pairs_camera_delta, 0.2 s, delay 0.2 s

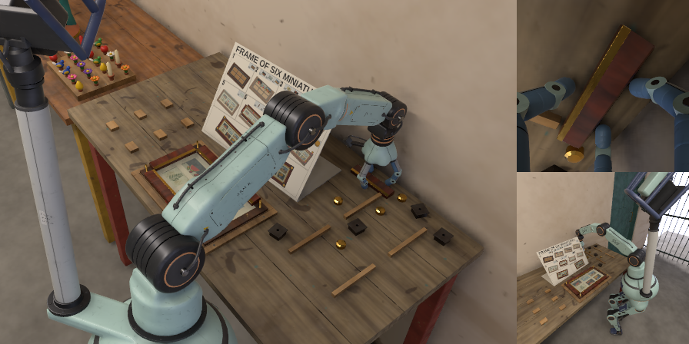R 334 17 1523, 3 69 72, 78 -47 42, 61, tips 0 -39 147, 33 19 147, -33 19 146. Base. Camera 1075, 1 -72 -69

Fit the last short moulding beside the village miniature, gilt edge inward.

position x=+0 y=+1 z=+3 rotation rx=-1.1 ry=-1.1 rz=+1.1 thumb thumb_x=+0 thumb_y=+0 thumb_z=-1 index index_x=+0 index_y=+0 index_z=+0 middle middle_x=+0 middle_y=+0 middle_z=+0 | base forward=+0 left=+0 turn_left=+0.0
